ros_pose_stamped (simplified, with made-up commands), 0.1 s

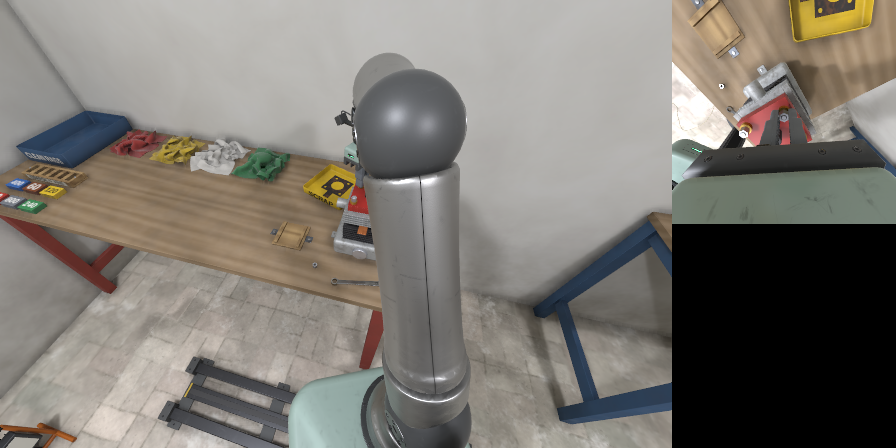R 558 -31 221, 0 0 -100, 63 -78 0, 12. Head -10 48. Camera 10 137 680, 66 -11 -75, -17 -99 0
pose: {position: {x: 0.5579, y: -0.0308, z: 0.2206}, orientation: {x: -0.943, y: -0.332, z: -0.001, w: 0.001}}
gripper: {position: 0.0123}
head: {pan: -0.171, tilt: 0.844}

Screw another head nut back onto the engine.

pose: {position: {x: 0.5581, y: -0.0309, z: 0.2198}, orientation: {x: -0.961, y: -0.275, z: -0.001, w: 0.001}}
gripper: {position: 0.0273}
head: {pan: -0.173, tilt: 0.844}
